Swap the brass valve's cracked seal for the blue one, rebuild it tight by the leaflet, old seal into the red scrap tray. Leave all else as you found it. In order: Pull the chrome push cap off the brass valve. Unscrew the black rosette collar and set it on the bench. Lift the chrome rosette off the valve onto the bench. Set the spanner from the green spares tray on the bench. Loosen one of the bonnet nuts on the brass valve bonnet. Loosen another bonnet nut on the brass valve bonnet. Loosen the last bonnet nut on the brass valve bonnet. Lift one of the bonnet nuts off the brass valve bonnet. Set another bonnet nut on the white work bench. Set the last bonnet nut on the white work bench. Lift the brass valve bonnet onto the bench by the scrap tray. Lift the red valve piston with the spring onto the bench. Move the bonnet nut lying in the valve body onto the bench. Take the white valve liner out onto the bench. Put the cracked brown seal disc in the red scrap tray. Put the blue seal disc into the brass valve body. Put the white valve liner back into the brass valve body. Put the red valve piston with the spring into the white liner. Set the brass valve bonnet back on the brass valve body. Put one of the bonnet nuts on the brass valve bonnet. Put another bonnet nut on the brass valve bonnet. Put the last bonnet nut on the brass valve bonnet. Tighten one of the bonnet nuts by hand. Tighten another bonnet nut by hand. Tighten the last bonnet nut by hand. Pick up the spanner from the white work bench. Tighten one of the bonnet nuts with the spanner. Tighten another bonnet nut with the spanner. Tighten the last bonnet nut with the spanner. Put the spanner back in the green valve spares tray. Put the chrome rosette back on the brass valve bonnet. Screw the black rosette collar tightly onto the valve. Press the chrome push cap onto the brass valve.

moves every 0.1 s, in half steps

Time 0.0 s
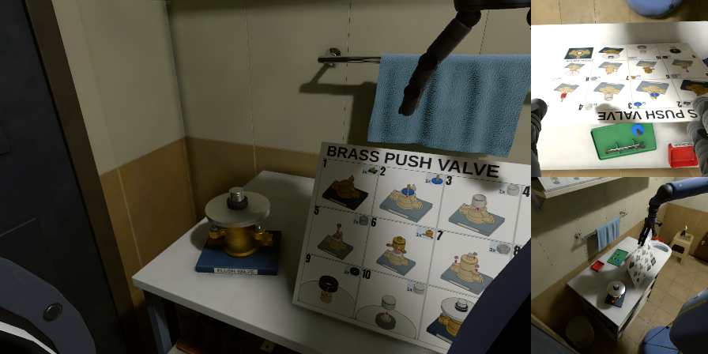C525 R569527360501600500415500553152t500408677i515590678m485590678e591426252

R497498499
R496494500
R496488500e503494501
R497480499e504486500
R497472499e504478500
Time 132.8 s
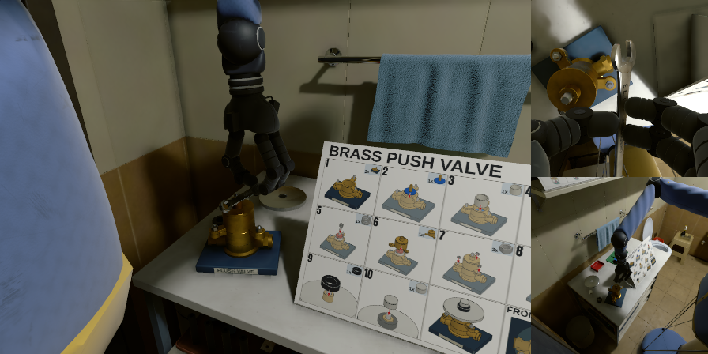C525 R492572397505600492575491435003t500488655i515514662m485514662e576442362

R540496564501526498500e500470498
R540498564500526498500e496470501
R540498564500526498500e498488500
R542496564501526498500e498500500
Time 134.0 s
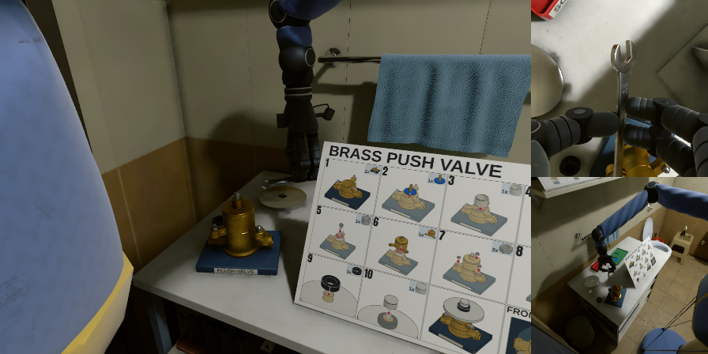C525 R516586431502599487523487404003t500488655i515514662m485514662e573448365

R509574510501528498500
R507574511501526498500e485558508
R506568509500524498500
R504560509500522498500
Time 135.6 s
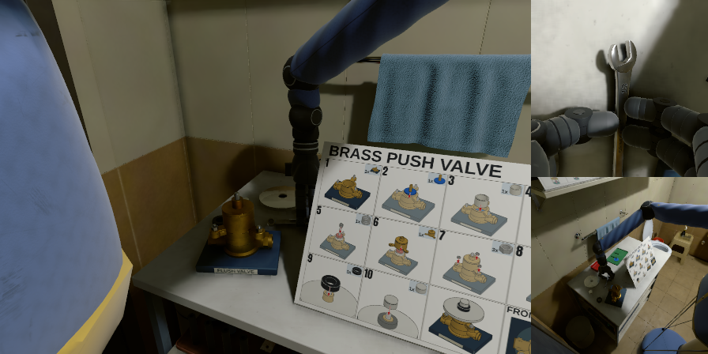C525 R518616435499599486497486401004t500488656i515514662m485514662e567474367

Rt500498500i500503500m500503500
Rt500497500i500504500m500504500
Rt500496500i500505500m500505500
Rt500493501i500505499m500505499
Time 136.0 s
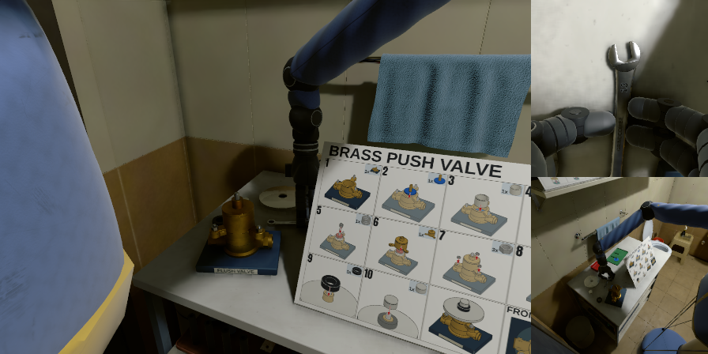C525 R518617434499599486497486401012t500484656i515518662m485518662e567474366

Rt500495502i500503499
hold
R498498499i500500499m500500499
Rt500499501
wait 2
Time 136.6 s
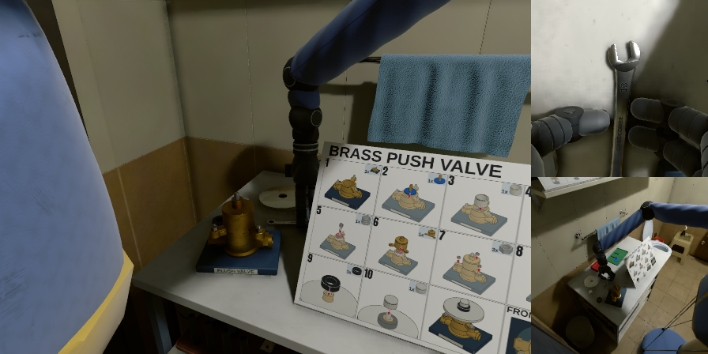C525 R518617434499599486497486401019t500479658i515520660m485520660e567474366

R498482499
R498468499
R500466498504500499500
R497474497510500500500
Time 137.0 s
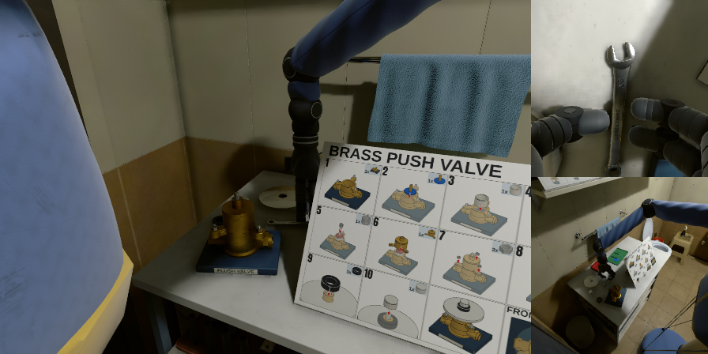C525 R518611434500599489497489401019t500479658i515520660m485520660e569471366

R497486495514500499500
R496496493515500501500
R497500497510500500500
R500498498
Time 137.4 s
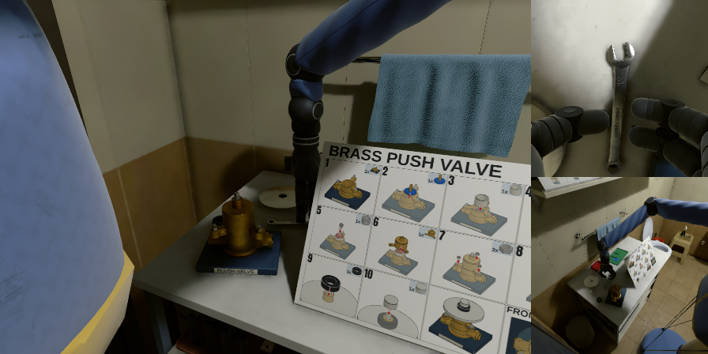C525 R518611434500600497497497400019t500479658i515520660m485520660e575470361

hold
hold
R498510499
R498520499500502500500
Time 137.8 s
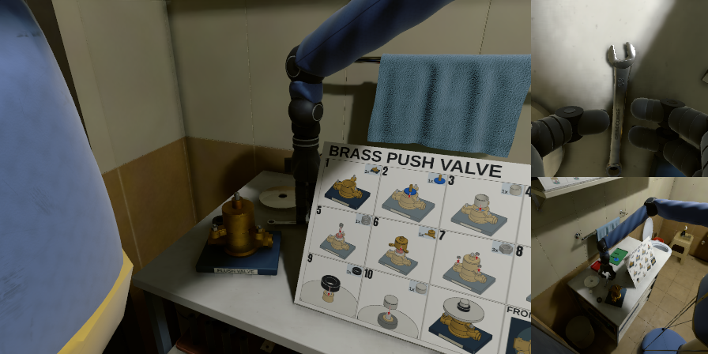C525 R518612434500600497497497400019t500479658i515520660m485520660e575471361

R498524499
R498520500
R498518500
R498514499
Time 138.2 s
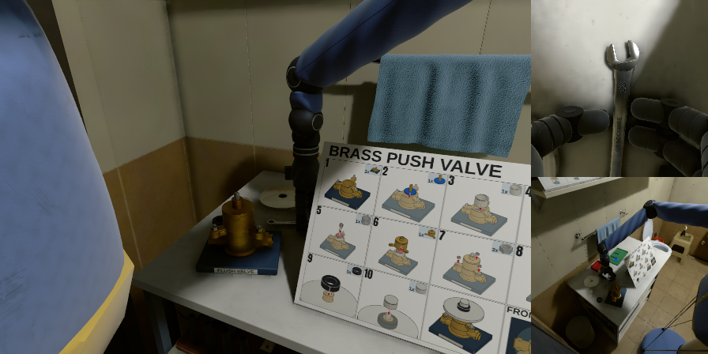C525 R518617434500600497496497400019t500479658i515520660m485520660e574474362

hold
R497502497
hold
Rt500504501i500495500m500495500
R497502497500500500500
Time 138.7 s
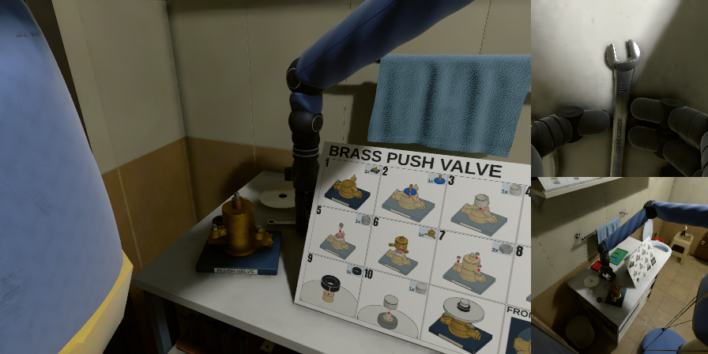C525 R518617434500600497496497400017t500480658i515519660m485519660e574475362

Ri500495500m500495500
Rt500503501i500495500m500495500
Ri500495500m500495500
Rt500498501i500501500m500499500
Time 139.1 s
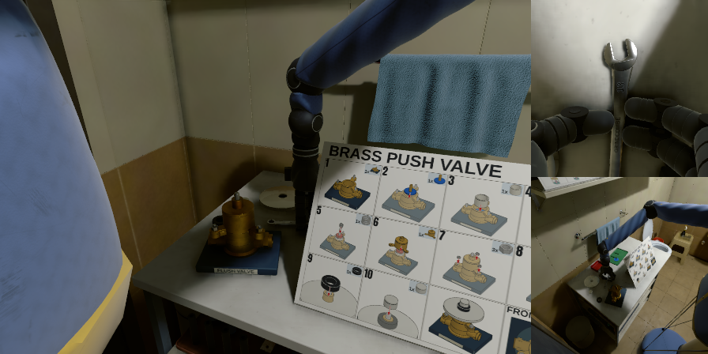C525 R518617434500600498496498400008t500483658i515514661m485513660e574475361

Rt500500499i500499499
Rt500501499i500498499m500499499
Ri500498499
Rt500502499i500498499m500498499
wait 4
R500498498
R498492499
